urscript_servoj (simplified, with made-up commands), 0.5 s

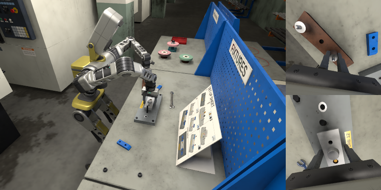R joints 121 4 -131 98 -57 53 -19, 405 -10 50, 0 0 -100, -100 0 0, 68. L joints 113 84 -121 134 -94 82 -86, 299 313 45, 0 0 -100, 71 -71 0, 23. Torso joints 331. Base. Camera 574 -933 797, -19 79 -59, 97 24 2
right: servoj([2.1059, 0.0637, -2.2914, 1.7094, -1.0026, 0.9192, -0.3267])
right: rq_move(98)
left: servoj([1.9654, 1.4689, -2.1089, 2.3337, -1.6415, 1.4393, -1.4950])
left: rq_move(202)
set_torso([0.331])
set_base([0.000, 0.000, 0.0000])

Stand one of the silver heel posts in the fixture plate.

right: servoj([2.1942, 0.4368, -2.2519, 1.9667, -1.1317, 1.0500, 0.1368])
right: rq_move(112)
left: servoj([2.0362, 1.1774, -2.0663, 2.2749, -1.4769, 1.4120, -1.3075])
left: rq_move(255)
